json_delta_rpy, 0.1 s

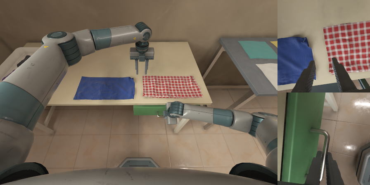R 480 -195 698, 27 0 -96, -96 -2 -27, 12. L 679 -18 941, 0 0 -100, 0 -100 0, 43. Base. Head 0 55. Camera 131 -1 1501, 57 0 -82, 0 -100 0

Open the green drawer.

{"right": {"position": {"x": -5.9, "y": 0.0, "z": 0.0}, "grip": 0.00}}
